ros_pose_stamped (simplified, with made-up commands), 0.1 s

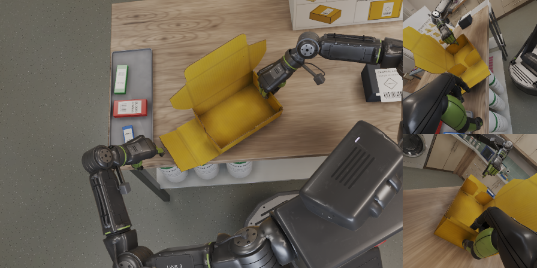R 459 -84 910, 0 15 -99, 0 99 15, 0, tips 15 34 124, 17 52 124, 7 45 61, -11 43 56, -22 42 51. L 439 348 950, 0 -2 -100, -8 100 -2, 40, tips 15 -9 124, 15 -84 125, 6 -44 74, -10 -40 66, -21 -39 60. Base. Camera 9 262 2179, 33 -7 -94, -47 -88 -10
right_pose: {position: {x: 0.4589, y: -0.0843, z: 0.9105}, orientation: {x: -0.001, y: 0.997, z: 0.077, w: 0.003}}
right_gripper: {position: 0.0000}
right_thumb: {thumb_x: 0.0147, thumb_y: 0.0338, thumb_z: 0.1236}
right_index: {index_x: 0.0166, index_y: 0.0520, index_z: 0.1239}
right_middle: {middle_x: 0.0065, middle_y: 0.0454, middle_z: 0.0613}
right_ring: {ring_x: -0.0105, ring_y: 0.0431, ring_z: 0.0562}
right_little: {little_x: -0.0222, little_y: 0.0420, little_z: 0.0513}
left_pose: {position: {x: 0.4390, y: 0.3484, z: 0.9505}, orientation: {x: -0.038, y: 0.999, z: -0.012, w: 0.001}}
left_gripper: {position: 0.0402}
left_thumb: {thumb_x: 0.0152, thumb_y: -0.0087, thumb_z: 0.1244}
left_index: {index_x: 0.0151, index_y: -0.0842, index_z: 0.1250}
left_middle: {middle_x: 0.0062, middle_y: -0.0436, middle_z: 0.0741}
left_ring: {ring_x: -0.0096, ring_y: -0.0401, ring_z: 0.0661}
left_little: {little_x: -0.0210, little_y: -0.0387, little_z: 0.0599}
base: {forward: 0.0000, left: 0.0000, turn_left: 0.000}

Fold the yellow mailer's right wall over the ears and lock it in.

right_pose: {position: {x: 0.4586, y: -0.0861, z: 0.9011}, orientation: {x: 0.000, y: 0.997, z: 0.074, w: -0.002}}
right_gripper: {position: 0.0003}
right_thumb: {thumb_x: 0.0177, thumb_y: 0.0533, thumb_z: 0.1166}
right_index: {index_x: 0.0202, index_y: 0.0365, index_z: 0.1165}
right_middle: {middle_x: 0.0065, middle_y: 0.0448, middle_z: 0.0627}
right_ring: {ring_x: -0.0107, ring_y: 0.0433, ring_z: 0.0567}
right_little: {little_x: -0.0217, little_y: 0.0420, little_z: 0.0514}
left_pose: {position: {x: 0.4393, y: 0.3480, z: 0.9505}, orientation: {x: -0.038, y: 0.999, z: -0.011, w: 0.001}}
left_gripper: {position: 0.0404}
left_thumb: {thumb_x: 0.0146, thumb_y: -0.0085, thumb_z: 0.1243}
left_index: {index_x: 0.0150, index_y: -0.0840, index_z: 0.1250}
left_middle: {middle_x: 0.0062, middle_y: -0.0436, middle_z: 0.0742}
left_ring: {ring_x: -0.0096, ring_y: -0.0402, ring_z: 0.0660}
left_little: {little_x: -0.0207, little_y: -0.0386, little_z: 0.0599}
